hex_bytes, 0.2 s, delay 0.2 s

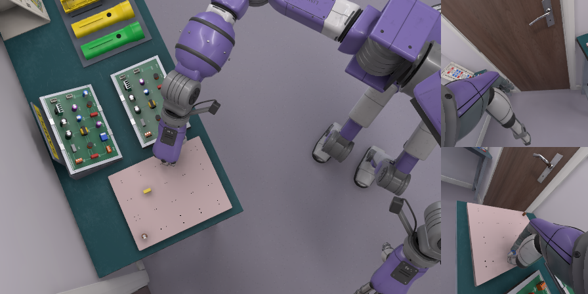R -92 1233 237, -1 100 -4, -34 -5 -94, 2, tips 15 34 125, 16 58 126, 6 44 70, -10 41 61. L 327 1027 -41, 1 100 0, 53 0 85, 96, tips 15 12 123, 21 -106 124, 4 -106 125, -13 -107 122. Base. Camera 2048, 2 98 21, 100 -2 0

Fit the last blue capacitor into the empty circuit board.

7B47B17327FF7F68BAFEF800800800800800800800800800800800800800800800800800800000800800800800800800800800800800800800800800800
